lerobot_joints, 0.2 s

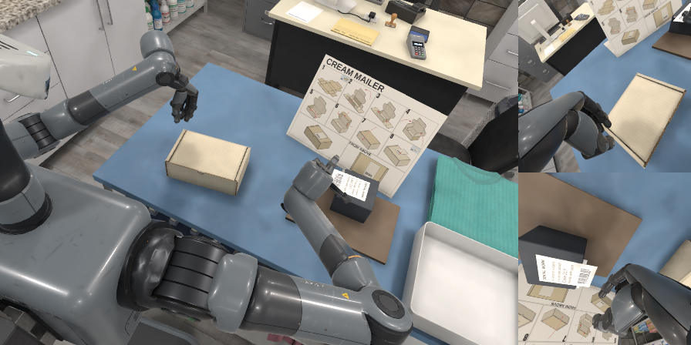R joints 12 79 -38 115 19 -39 -81, 616 -392 1009, 94 -32 -10, 3 39 -92, 17, tips 17 22 124, 25 67 125, 6 44 75, -13 40 67. L joints 47 25 -33 99 44 -102 37, 577 50 1045, -35 4 -94, -89 30 34, 14, tips 17 -32 123, 25 -62 125, 6 -63 125, -14 -63 121. Torso joints 727. Base. Camera -105 -315 1767, 62 10 -78, 31 -94 12
{"right_j1.pos": 11.7, "right_j2.pos": 79.4, "right_j3.pos": -37.8, "right_j4.pos": 115.4, "right_j5.pos": 18.6, "right_j6.pos": -39.3, "right_j7.pos": -81.3, "right_grip.pos": 18, "right_thumb_x.pos": 17.0, "right_thumb_y.pos": 22.0, "right_thumb_z.pos": 123.6, "right_index_x.pos": 25.3, "right_index_y.pos": 66.9, "right_index_z.pos": 125.0, "right_middle_x.pos": 5.6, "right_middle_y.pos": 43.8, "right_middle_z.pos": 74.6, "right_ring_x.pos": -13.1, "right_ring_y.pos": 40.2, "right_ring_z.pos": 67.0, "left_j1.pos": 46.8, "left_j2.pos": 24.6, "left_j3.pos": -33.3, "left_j4.pos": 99.3, "left_j5.pos": 44.5, "left_j6.pos": -101.9, "left_j7.pos": 36.7, "left_grip.pos": 15, "left_thumb_x.pos": 17.0, "left_thumb_y.pos": -31.5, "left_thumb_z.pos": 123.4, "left_index_x.pos": 24.9, "left_index_y.pos": -62.0, "left_index_z.pos": 124.9, "left_middle_x.pos": 5.6, "left_middle_y.pos": -62.5, "left_middle_z.pos": 124.6, "left_ring_x.pos": -14.0, "left_ring_y.pos": -62.8, "left_ring_z.pos": 121.2, "t1.pos": 727.1, "forward.pos": 0.0, "left.pos": 0.0, "turn_left.pos": 0.0}

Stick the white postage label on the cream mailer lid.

{"right_j1.pos": 11.7, "right_j2.pos": 79.4, "right_j3.pos": -37.8, "right_j4.pos": 115.4, "right_j5.pos": 18.6, "right_j6.pos": -39.3, "right_j7.pos": -81.3, "right_grip.pos": 16, "right_thumb_x.pos": 17.0, "right_thumb_y.pos": 22.4, "right_thumb_z.pos": 123.6, "right_index_x.pos": 25.3, "right_index_y.pos": 65.9, "right_index_z.pos": 125.0, "right_middle_x.pos": 5.6, "right_middle_y.pos": 43.8, "right_middle_z.pos": 74.5, "right_ring_x.pos": -13.1, "right_ring_y.pos": 40.7, "right_ring_z.pos": 66.6, "left_j1.pos": 46.8, "left_j2.pos": 24.6, "left_j3.pos": -33.3, "left_j4.pos": 99.3, "left_j5.pos": 44.5, "left_j6.pos": -101.9, "left_j7.pos": 36.7, "left_grip.pos": 15, "left_thumb_x.pos": 16.3, "left_thumb_y.pos": -30.9, "left_thumb_z.pos": 123.8, "left_index_x.pos": 24.5, "left_index_y.pos": -62.2, "left_index_z.pos": 124.9, "left_middle_x.pos": 5.6, "left_middle_y.pos": -62.7, "left_middle_z.pos": 124.7, "left_ring_x.pos": -14.3, "left_ring_y.pos": -63.2, "left_ring_z.pos": 121.2, "t1.pos": 727.1, "forward.pos": 0.0, "left.pos": 0.0, "turn_left.pos": 0.0}
